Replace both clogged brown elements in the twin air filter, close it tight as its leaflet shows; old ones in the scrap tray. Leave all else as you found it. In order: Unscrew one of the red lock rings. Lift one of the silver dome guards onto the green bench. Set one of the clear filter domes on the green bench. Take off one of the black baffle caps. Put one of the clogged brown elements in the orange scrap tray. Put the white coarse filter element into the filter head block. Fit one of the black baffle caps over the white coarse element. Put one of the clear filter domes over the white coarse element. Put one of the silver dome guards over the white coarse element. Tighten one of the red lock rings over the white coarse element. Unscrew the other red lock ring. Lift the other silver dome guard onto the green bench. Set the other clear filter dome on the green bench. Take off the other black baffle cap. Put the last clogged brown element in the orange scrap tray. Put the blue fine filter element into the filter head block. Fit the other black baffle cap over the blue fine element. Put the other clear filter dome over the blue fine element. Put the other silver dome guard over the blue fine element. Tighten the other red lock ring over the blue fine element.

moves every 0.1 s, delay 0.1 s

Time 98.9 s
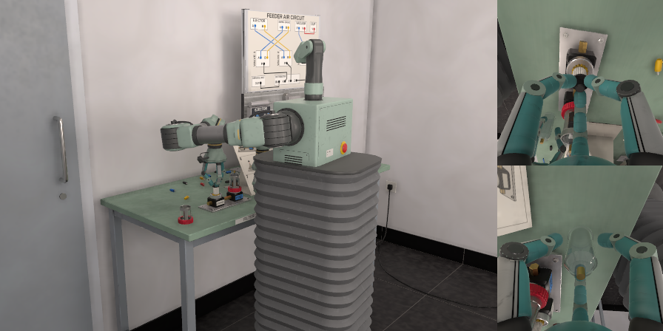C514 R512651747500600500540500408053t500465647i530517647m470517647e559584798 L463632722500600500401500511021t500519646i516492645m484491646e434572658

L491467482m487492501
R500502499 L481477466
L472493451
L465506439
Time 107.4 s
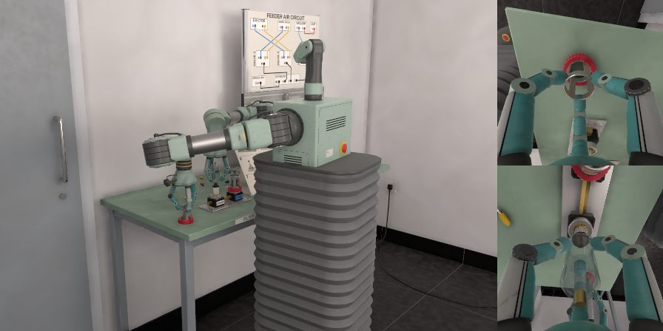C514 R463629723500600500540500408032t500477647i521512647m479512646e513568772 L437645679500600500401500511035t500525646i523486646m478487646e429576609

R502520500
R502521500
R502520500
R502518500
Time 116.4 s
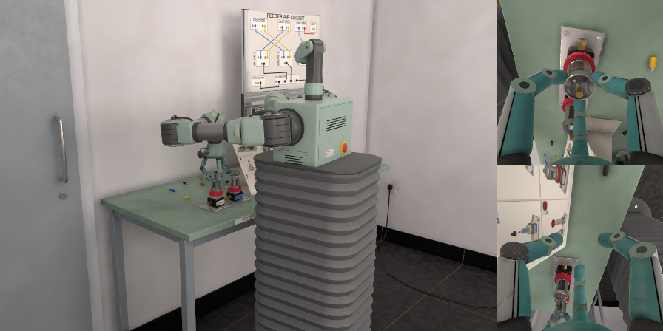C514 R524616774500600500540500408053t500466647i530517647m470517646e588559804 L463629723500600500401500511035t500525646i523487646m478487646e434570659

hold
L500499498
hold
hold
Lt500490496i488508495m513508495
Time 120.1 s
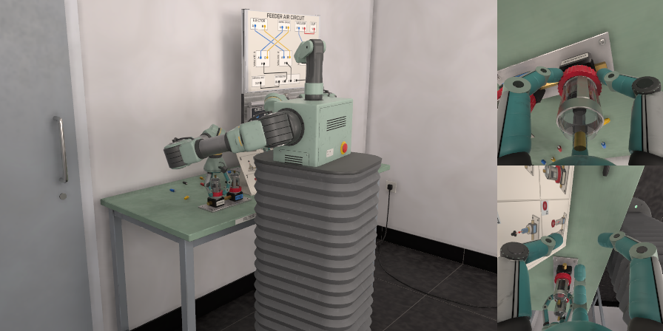C514 R524616774500600500540500408053t500466647i530517647m470517646e588559804 L463643722500600500439500421051t500533646i529483646m471483646e437588657

L500498498500581501500
L501498498500582500500
L501498498500581500500e497479504
L501498498500582500500
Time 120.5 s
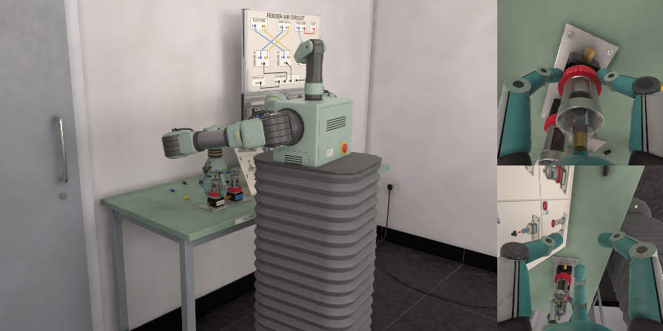C514 R524616774500600500540500408053t500466647i530517647m470517646e588559804 L463643722500600500400500509051t500533646i529483646m470483646e435577658

L501498498500582500500
L501498498500582500500
L501499498500581500500
L501499498500581500500
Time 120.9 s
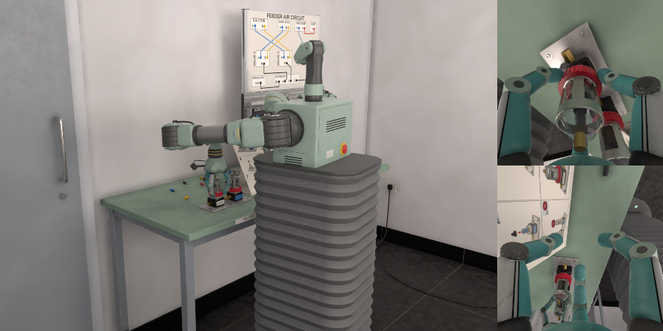C514 R524616774500600500540500408053t500466647i530517647m470517646e588559804 L463643722500600500445500583051t500533646i529484646m470483646e434570660

L501498498500581500500
L501498498500582500500
L501499498500582500500
L501499498500582500500
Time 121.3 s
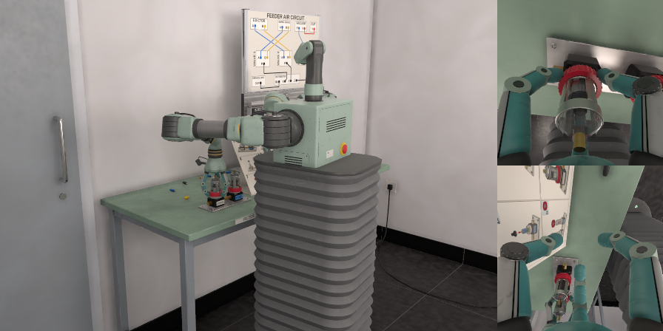C514 R524616774500600500540500408053t500466647i530517647m470517646e588559804 L463643723500600500530500595051t500533646i529484646m471483646e435563661

L500499497500582500500
L500499497500582500500
L500499498500582500500
L500499498500581500500
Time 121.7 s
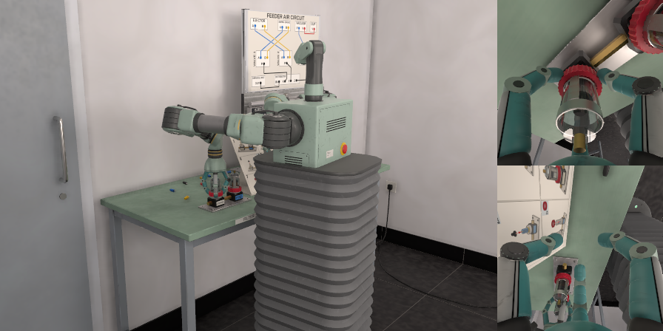C514 R525616774500600500540500408053t500466647i530517647m470517646e588559804 L463643723500600500594500535051t500533646i529484646m471483646e436558663

L500499498500581500500
L500499498500581500500
L500499498500582500500
L500499498500569500500
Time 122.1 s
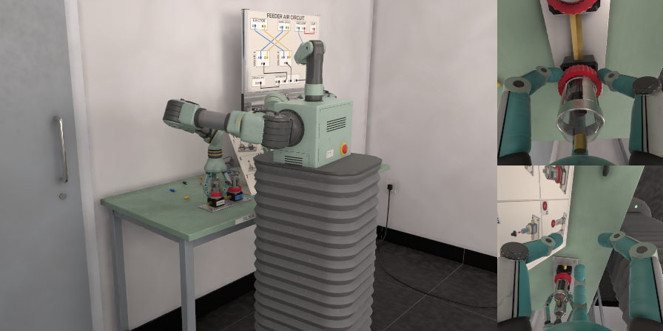C514 R525616774500600500540500408053t500466647i530517647m470517646e588559804 L463643722500600500591500459051t500533646i529484646m471483646e437554664

L500499498500545500500t500478491i470516485m530518484
hold
hold
hold
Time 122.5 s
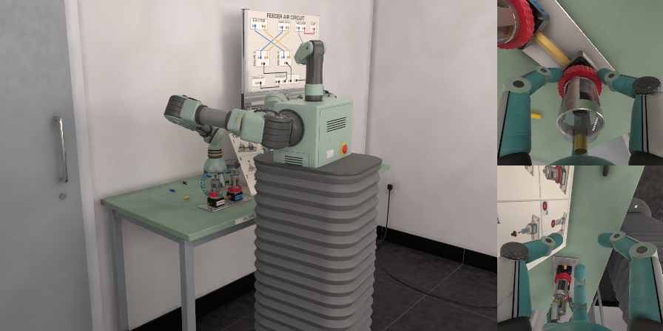C514 R525616774500600500540500408053t500466647i530517647m470517646e588559804 L463643722500600500552500415051t500533646i529484646m471483646e438551666

hold
Lt500482494i477513490m524514490
Lt500494499i492505498m509505498
Lt500501500i501500500m499500500
Lt500502500i501499500m498499500
Lt500503500i502499500m497499500
Lt500503500i502498500m497499500
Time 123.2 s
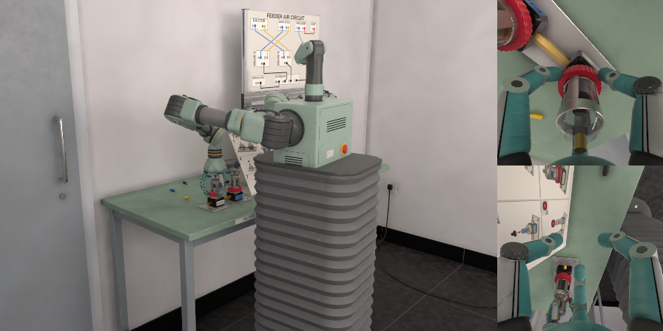C514 R524616774500600500540500408053t500466647i530517647m470517646e588559804 L463643722500600500551499414057t500536646i532482646m468481647e438551666

Lm498499500
hold
Lt500501500i502499500m499499500
Lt500501500m499499500
L501498499500496500500t500502500m499499500
L500498499500475500500
L500498499500451500500m499500500
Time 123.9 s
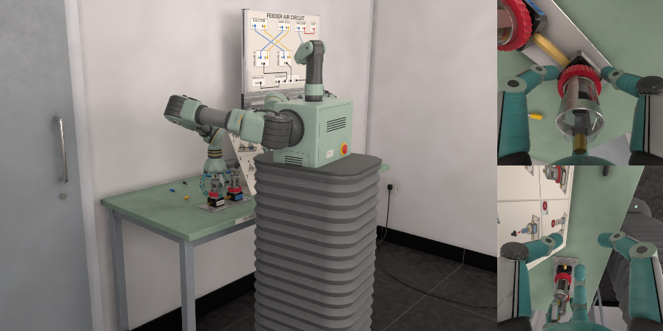C514 R525616774500600500540500408053t500466647i530517647m470517646e588559804 L463643722500600499553499415063t500540646i535480646m466480647e438551666

L500499498500432500500
L500499498500423501500
L501499498500420501500e495520494
L501499498500418501500
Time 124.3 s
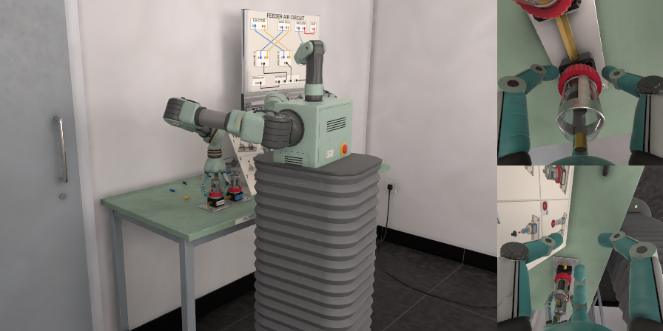C514 R524616774500600500540500408053t500466647i530517647m470517646e588559804 L463643722500600499595499470064t500540646i535480646m465480646e436555664

L501499498501418500500
L500499499501418500500
L500499499501418500500
L500499499500418500500
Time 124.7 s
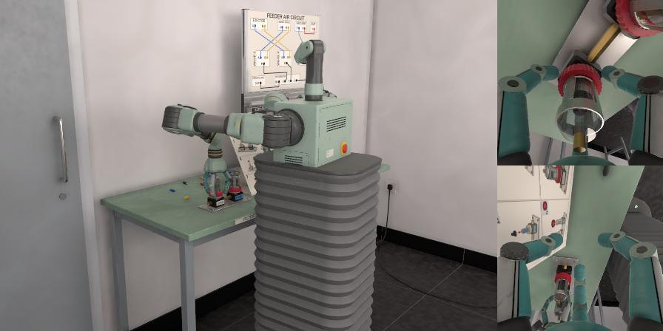C514 R524616774500600500540500408053t500466647i530517647m470517646e588559804 L463643722500600500583500556064t500540646i535480646m465480646e435561662

L500499498500418500500
L500499498500419500500
L501499498500419500500
L501498499500419500500
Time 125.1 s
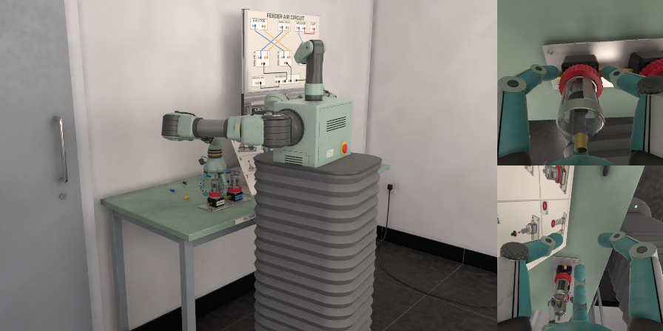C514 R525616774500600500540500408053t500466647i530517647m470517646e588559804 L463643722500600500508500600064t500540646i535480646m465480646e434567660

L501499499500418500500
L500498499500418500500
L500499498500418500500
L500499498500418500500
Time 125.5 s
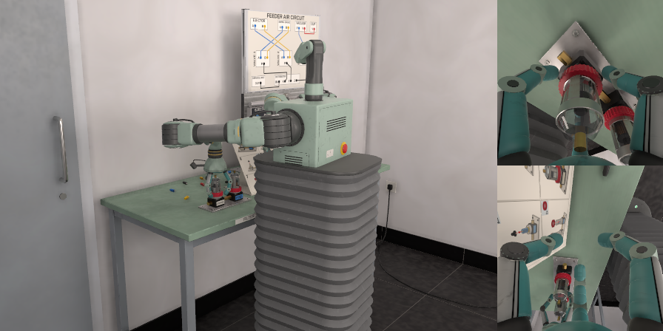C514 R525616774500600500540500408053t500466647i530517647m470517646e588559804 L463643722500600500427500568064t500540646i535480646m465480646e434574659

L500499499500419500500
L501499499500419500500
L501499499500419500500
L501499498500422500500t500497500i497502500m504502500
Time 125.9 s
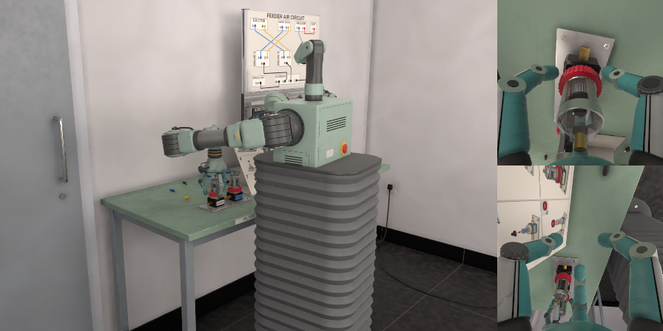C514 R524616774500600500540500408053t500466647i530517647m470517646e588559804 L463643722500600500401500485064t500540646i535480646m465480646e435582658

L500499499500443500500t500491500i496502500
L500499498500467500500t500496500m504502500
Lt500496500i496502500m501501500
Lt500501500i500499500
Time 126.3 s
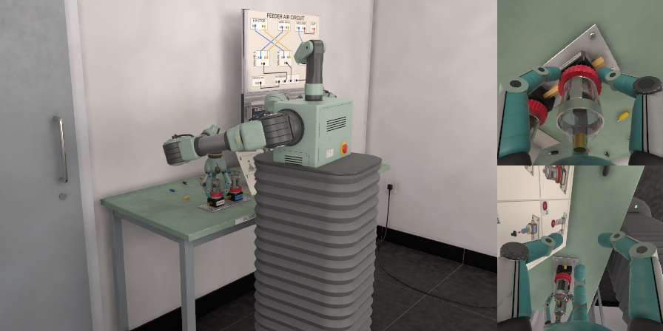C514 R525616774500600500540500408053t500466647i530517647m470517646e588559804 L463643722500600500426500433056t500535646i532482646m468482647e436586657

Lt500489497i487507496m514508496
Lt500478492i474515488m527516488
Lt500471488i465520481m536521480
L500498499500504500500i466519482
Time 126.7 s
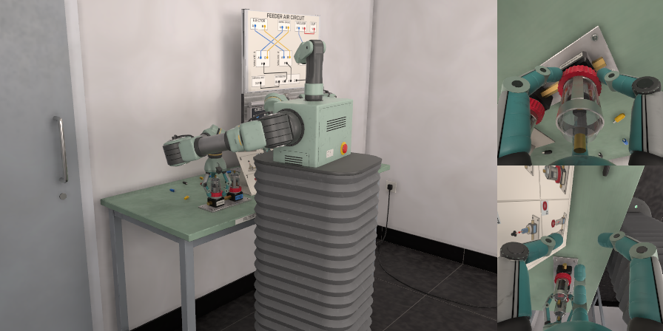C514 R524616774500600500540500408053t500466647i530517647m470517646e588559804 L463643722500600500428500431051t500533646i530484646m470482646e436587657

L501498499500525500500t500474489i467517483m533520482
L501498499500549500500t500475489i469517484m532519483
L501498499500569500500t500476490i470517485m531518484
L501498499500578500500t500477491i471516486m531517485
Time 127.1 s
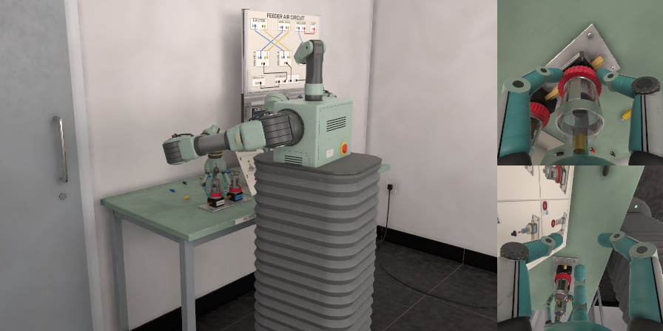C514 R524616774500600500540500408053t500466647i530517647m470517646e588559804 L463643722500600500410500455051t500532646i529483646m470483646e435583658

L501498499500581500500i472516486m531516485
L501498499500581500500
L501498498500582500500
L501498498500582500500
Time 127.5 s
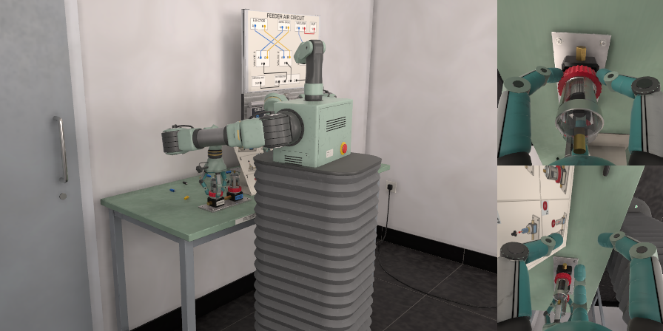C514 R524616774500600500540500408053t500466647i530517647m470517646e588559804 L463643722500600500405500530051t500532646i529484646m470483646e435576659

L501498498500582500500
L501498498500581500500t500478491i472515487m530516486
L501498498500581500500
R500498498 L501498497500581500500
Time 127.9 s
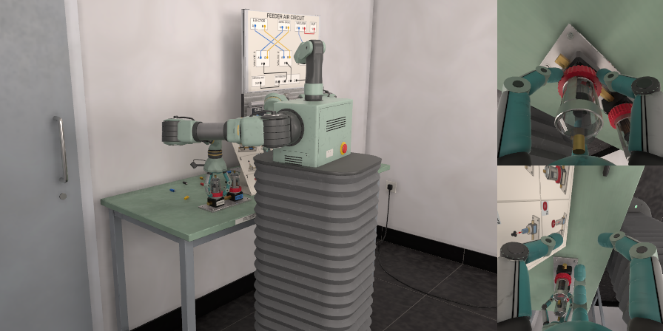C514 R525616774500600500540500408053t500466647i530517647m470517646e588559804 L463644723500600500475500597051t500533646i529484646m470483646e434567661

L501498497500582500500e502485504
L501498497500582500500
L501498497500582500500
L500498497500582500500
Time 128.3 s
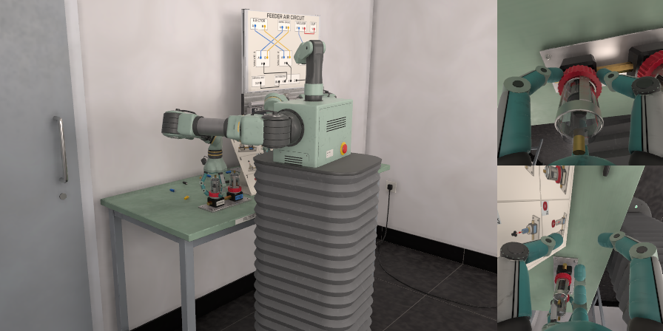C514 R524616774500600500540500408053t500466647i530517647m470517646e588559804 L463644723500600500560500580051t500533646i529484646m470483646e435561662

L500498497500582500500
L500498497500581500500
L500498497500581501500
L500499498500581501500
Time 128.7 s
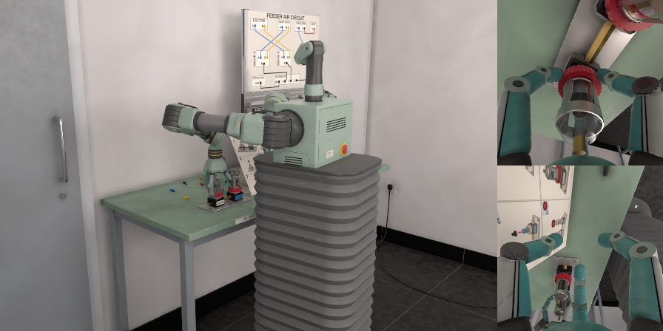C514 R524616774500600500540500408053t500466647i530517647m470517646e588559804 L463644723500600500600500503051t500533646i530484646m470483646e436556664

L499498498500582500500
L499498498500578500500
L499498498500557500500
hold
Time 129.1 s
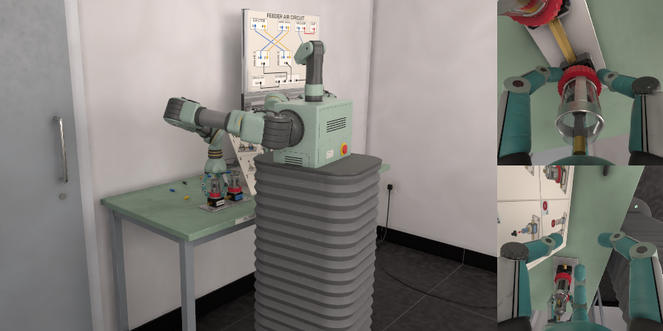C514 R524616774500600500540500408053t500466647i530517647m470517646e588559804 L463644722500600500573500432051t500532646i530484646m470483646e437552665

L499498498500513500500
hold
hold
hold
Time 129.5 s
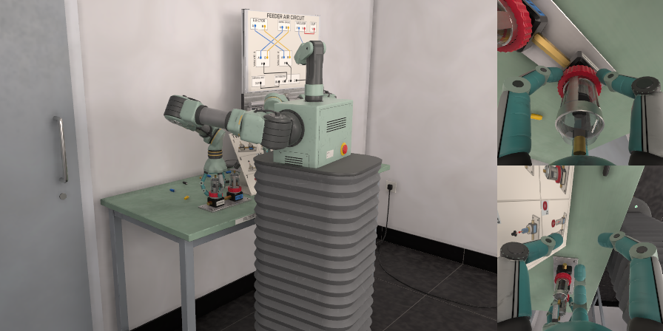C514 R524616774500600500540500408053t500466647i530517647m470517646e588559804 L463644722501600500551500414051t500532646i530484646m470483646e437551665

hold
Lt500488497i485508495m515509495
Lt500499500i499500500m501500500
Lt500501500i501499500m499499500
Lt500502500i502499500m498499500
L500499499t500503500i502499500m497499500
Lt500503500i502499500m497499500
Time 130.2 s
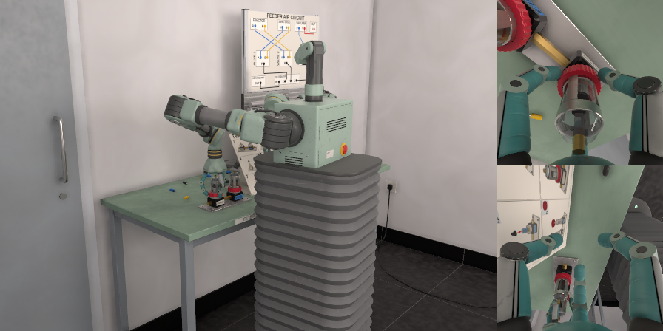C514 R524616774500600500540500408053t500466647i530517647m470517646e588559804 L463644722500600500551500414059t500536646i534482646m467481646e437551665

Li502498500
Lt500502500i501499500
Lt500502500m499499500
Lt500502500i500499500
L500499498500487500500
L500499498500463500500t500501500
L500499498500440500500
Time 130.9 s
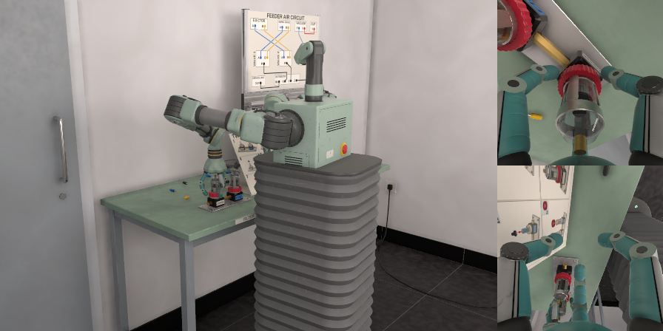C514 R524616774500600500540500408053t500466647i530517647m470517646e588559804 L463644722500600500556500417063t500540646i535480646m466480646e437552665

L501499499500426500500
L501499499500421500500
L501499499500419500500
L500498499500418500500
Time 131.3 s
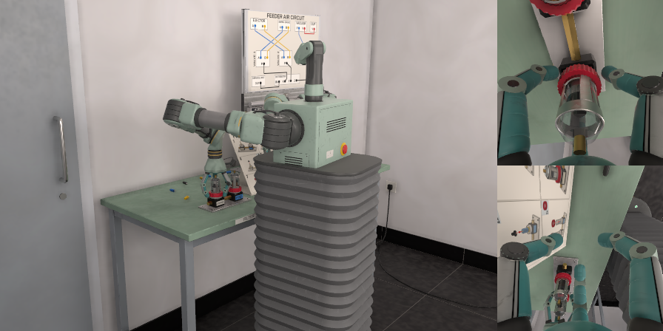C514 R524616774500600500540500408053t500466647i530517647m470517646e588559804 L463644722500600500598499481064t500540646i534480646m466480646e436556664

L500499498500418500500
L500498498500418500500
L500499498500418500500
L500499499500418500500
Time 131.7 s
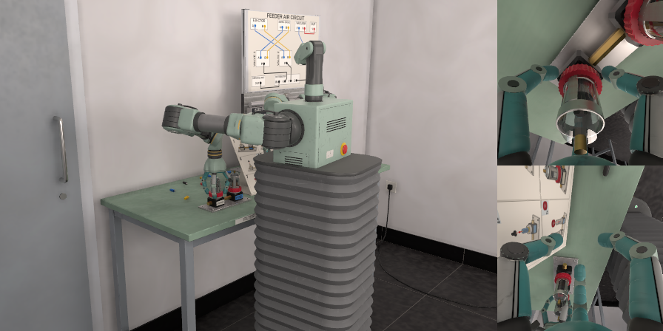C514 R524616774500600500540500408053t500466647i530517647m470517646e588559804 L463644722501600500576500565064t500540646i534480646m466480646e435561662

L501499499500418500500e498524495
L500499499500419501500
L501499498500419501500
L501499498500419500500
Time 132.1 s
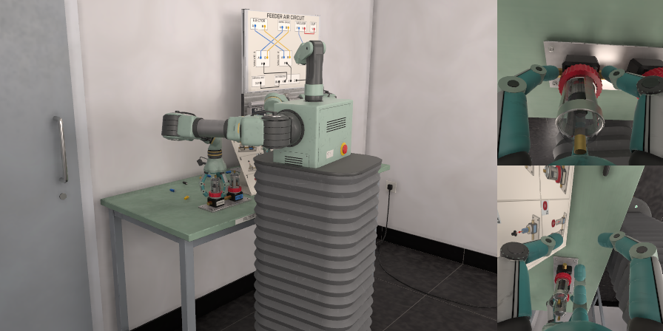C514 R524616774500600500540500408053t500466647i530517647m470517646e588559804 L463644722500600500508500600064t500540646i534480646m466480646e434566661

L501499498500418500500
L500499499500418500500
L500499499500418500500
L500499499500418500500
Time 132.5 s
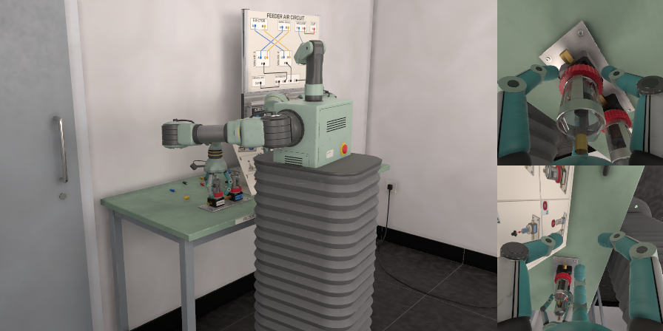C514 R524616774500600500540500408053t500466647i530517647m470517646e588559804 L463644722500600500420500560064t500540646i535480646m466480646e434575659

L500499499500418500500
L500499498500419500500
L500499498500419500500
L501499498500432500500t500496500i496502500m504503500
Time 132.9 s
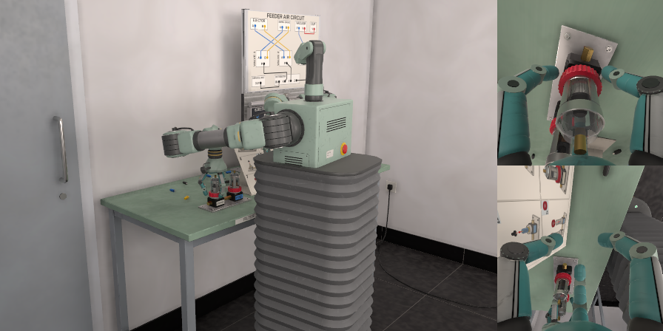C514 R524616774500600500540500408053t500466647i530517647m470517646e588559804 L463644722500600500403500474064t500540646i535480646m466480646e435582658

L501499499500456500500
Lt500496500i496502500
Lt500496500i496502500m499500500
L500499498500498500500t500496500i496502500m499500500
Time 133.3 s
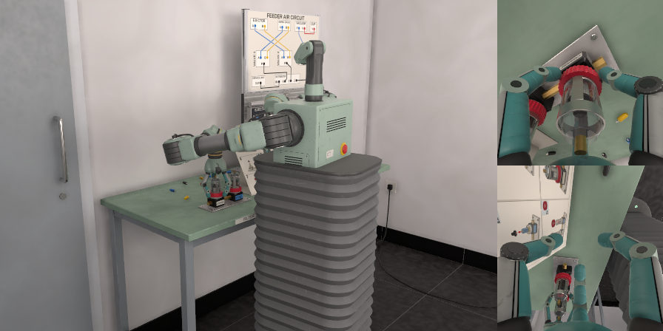C514 R524616774500600500540500408053t500466647i530517647m470517646e588559804 L463644722500600500427500432056t500536646i531482646m468481647e436586658

Lt500496499i494503498m507504498
Lt500485495i480511492m521512492
Lt500475490i469519483m533519484
L500498499500513501500t500473488i466520480m535521481
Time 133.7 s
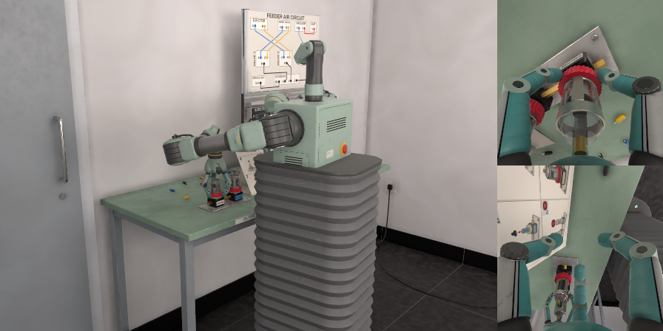C514 R524616774500600500540500408053t500466647i530517647m470517646e588559804 L463644722500600499428500431051t500533646i529483646m470482646e436586658

L500498499501537501500i467519481
L500498499501560500500t500474489i468519482m533520482
L500498499500574500500t500475490i468519483m533520483
L500498499500580500500i469519483m532519483
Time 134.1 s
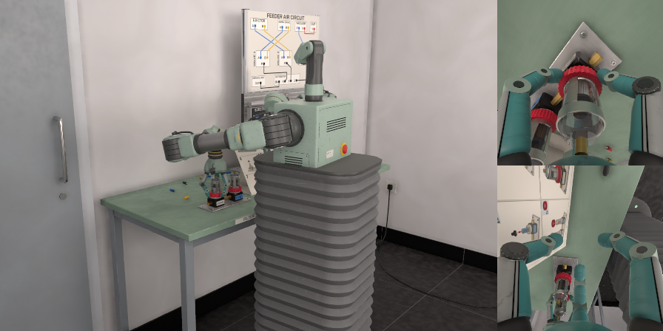C514 R524616774500600500540500408053t500466647i530517647m470517646e588559804 L463644722500600500403500475051t500533646i528483646m470482646e435581658

L500498499500581500500
L500498499500582500500
L501498499500581500500
L501498499500582500500t500476490i470518484m532519484
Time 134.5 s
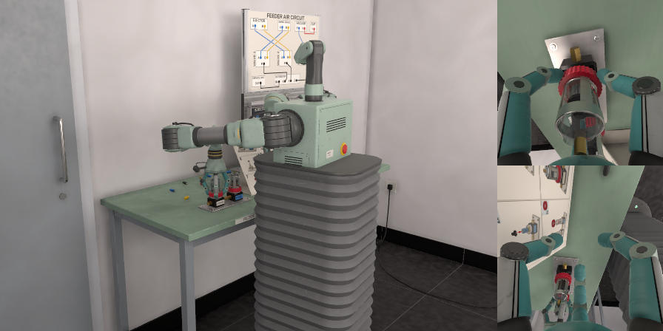C514 R524616774500600500540500408053t500466647i530517647m470517646e588559804 L463644722500600500414500551051t500533646i528484646m470482646e434575659

L501498498500582500500e500481504
L501498498500582500500
L501498498500582500500
L501498498500581500500
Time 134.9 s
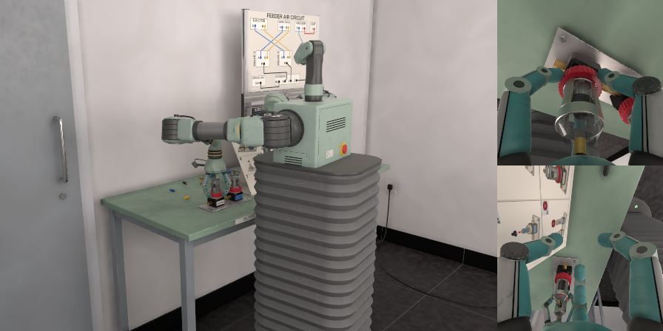C514 R524616774500600500540500408053t500466647i530517647m470517646e588559804 L463644722500600500486500599051t500533646i528484646m470483646e434568660

L501498498500581500500
L501498498500581500500
L501498498500582500500
L501498497500582500500
